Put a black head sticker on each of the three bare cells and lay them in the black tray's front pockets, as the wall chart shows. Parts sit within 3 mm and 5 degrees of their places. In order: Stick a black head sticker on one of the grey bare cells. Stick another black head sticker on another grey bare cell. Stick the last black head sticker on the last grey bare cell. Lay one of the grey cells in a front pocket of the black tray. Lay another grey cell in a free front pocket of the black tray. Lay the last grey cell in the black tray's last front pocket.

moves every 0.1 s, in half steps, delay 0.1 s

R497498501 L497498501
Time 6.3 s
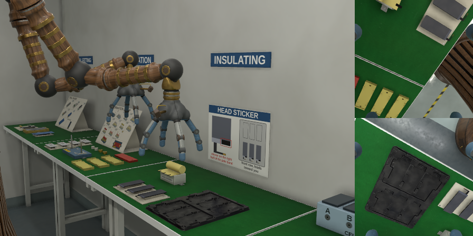C507 R498566586500600500466500594196t500390679i609500679m500609679r391500679e404501632 L448556709500600500534500406195t500610679i610500679m500390679r390500679e348517701

Ri503500499r497500499
Ri513500494r487500494
Ri523500489r477500489
Ri526500486r474500486
Ri522500486r478500486
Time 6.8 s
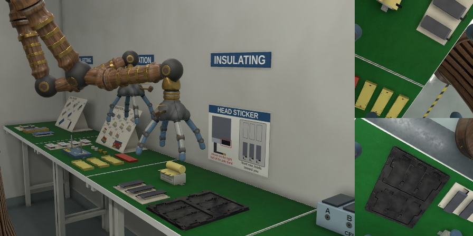C507 R498566586500600500466500594196t500390679i630500670m500609679r370500670e404501632 L448556709500600500534500406195t500610679i610500679m500390679r390500679e348517701

Ri516500488r484500488
hold
hold
R497498503t500501500 L495500502
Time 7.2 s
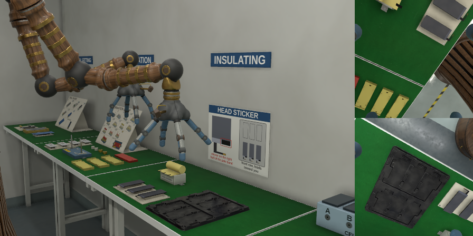C507 R498566586500600500466500594196t500390679i646500658m500609679r354500658e404501632 L448556709500600500534500406195t500610679i610500679m500390679r390500679e348517701

R495500515501506498500t500506500m500494500 L487500514
R493502532503514499500t500511500m500489500 L475498531
R489504554504522500500t500512500m500489500 L460498555
R487506573505528498500t500509500m500489500e483484543 L448500573
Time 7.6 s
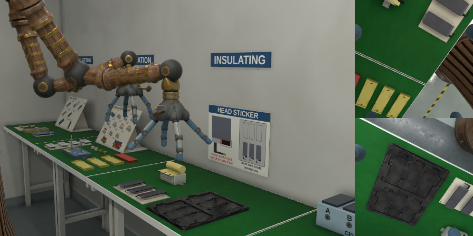C507 R497567593500600502476498597179t500401679i646500658m500599679r354500658e402501635 L443556715500600500534500406195t500610679i610500679m500390679r390500679e344518702

R485506583505532498500t500506500m500489500e478482549 L440500581
R484506585505532498500t500505500m500489500e476480549 L439500582
R485510583505532498500t500505500m500489500e477480547 L441498583
R487510584507532499500t500507500m500489500e479478548 L442498581
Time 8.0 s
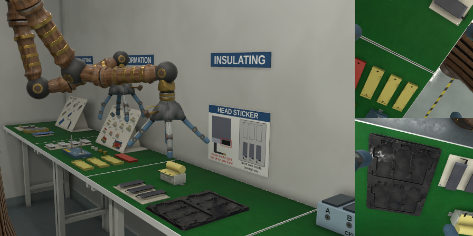C507 R495569611504600506500494600158t500409679i646500657m500587679r354500657e395497646 L430556733500600499534499406195t500610679i610500679m500390679r390500679e336520704

R487510579507532499500t500507500m500489500e481476544 L444500578
R487508578507530499500t500508500m500489500e479474543 L444500576
R487508579507530499500t500508500m500489500e478474540 L444500578
R487508578505530498500t500508500m500489500e478476539 L444500576
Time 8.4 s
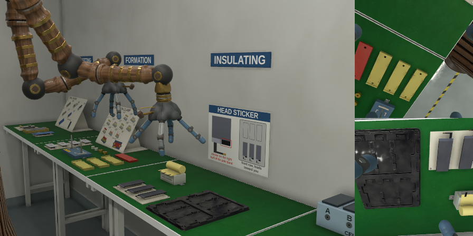C507 R492572629506599510524489596136t500418679i646500657m500574679r354500657e389492656 L418556751500600499534499406195t500610679i610500679m500390679r390500679e331521705

R491504555504522500500t500508500m500488500 L459498552
R493500525503510499500t500508500m500488500 L480498526
R498500505500504500500t500508500m500488500 L491498509
R498502504502504501500t500510500m500487500 L494498504
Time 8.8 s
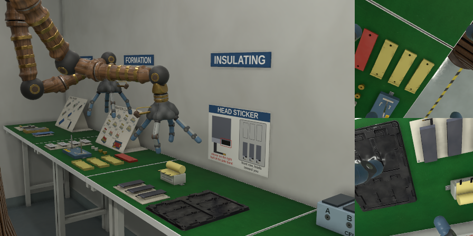C507 R491572638508599510535488593112t500428679i646500657m500560679r354500657e386489660 L413557759500600499534499406195t500610679i610500679m500390679r390500679e329521706

R499500506t500511500m500487500 L491498505
R496500509501504498500t500512499m500487496 L490498509
R495500511501504498500t500512500m500487491 L491498511e509500495
R496500509500504500500t500512500m500488488 L491498511e510500493
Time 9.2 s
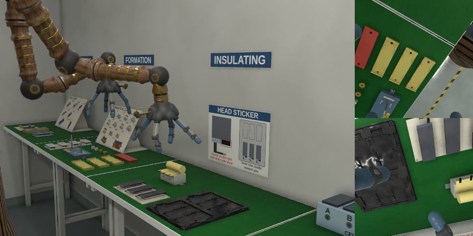C507 R491573640509599511538486592082t500442679i646500657m500544676r354500657e385489661 L411557761500600500534500406195t500610679i610500679m500390679r390500679e329521706

R497500507502504501500t500512500m500489487 L491496509e512500492
R499500508503504499500t500512494m500489491 L490498513e512500492
R499500508501504498500t500512489m500489495 L488498512e511500490
R496500509500504500500t500511488m500490499 L488496512e515498487
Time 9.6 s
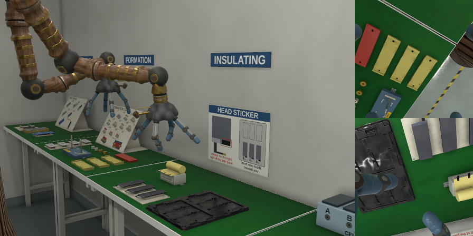C507 R491573642510599511540486590052t500458674i646500657m500530663r354500657e384488662 L410556764500600500534500406195t500610679i610500679m500390679r390500679e330521705

R496500509502504501500t500512489m500488500 L490496513e521498483
R496500509502504501500t500511494m500488500 L489498510e523498477
R496502514501506498500t500508497m500495500 L484500511e523498477
R494504539503518499500t500505499m500495499 L467500536e524498485
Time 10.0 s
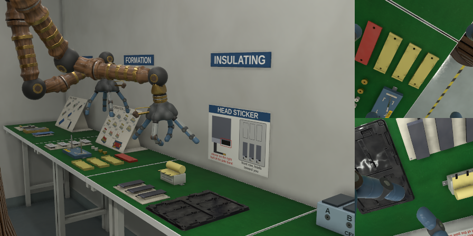C507 R490574645510599512544485589026t500472663i646500657m500517663r354500657e383487664 L408556767500600500534500406195t500610679i610500679m500390679r390500679e333520702

R489506565505528498500t500504500m500497500 L447498564e530496491
R486506581505532498500t500504500 L442498577
R485508583505532498500t500506500e480466535 L444500576
R485508583507532499500t500506500e483466534 L456498559
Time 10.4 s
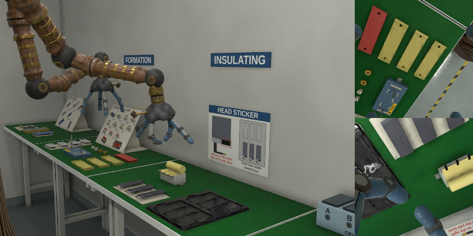C507 R488576662514598513563481576019t500477663i646500658m500515663r354500657e379481671 L396556782500600499534499406195t500610679i610500679m500390679r390500679e339519702

R487510579507534499500t500505500e483468529 L470498537
R487510578506532496500t500505500e482470525 L486496516
R487508579506532496500t500501499m500498499 L495496502
R486506581507532499500t500504497i498500502m500494496r502500502
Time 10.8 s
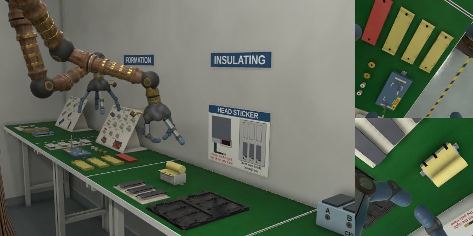C507 R486578680519597514579477556012t500483663i646500658m500514663r354500658e374474677 L393556788500600499534499406195t500610679i610500679m500390679r390500679e342519702

R487508579505532498500t500501499i499500500m500499499r501500500
R487508579506532496500t500502501m500502501e496474520
R486508575506530496500i502500498r498500498
R488504561505524498500t500501501
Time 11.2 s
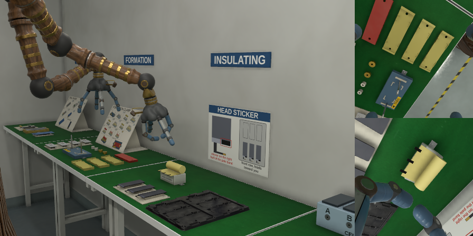C507 R483580698524596513590473534010t500485663i641500662m500514662r359500662e372469681 L393556788500600500534500406195t500610679i610500679m500390679r390500679e342519702

R492502538504516500500i505500496r495500496
R496500518503508499500i504500496r496500496
Ri502500498r498500498
hold
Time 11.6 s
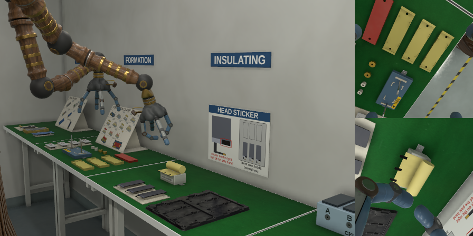C507 R482581704525596512592472527010t500485663i646500658m500515663r354500658e371467682 L393556788500600500534500406195t500610679i610500679m500390679r390500679e342519702

hold
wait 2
R498498495 L498498495
R496496494 L496496494
L496496494
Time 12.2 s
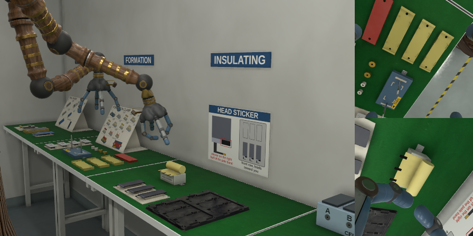C507 R482581703525596512592472527010t500485663i646500658m500515663r354500658e371467682 L393556788500600500534500406195t500610679i610500679m500390679r390500679e342519702

hold
hold
hold
R500502496 L499502497
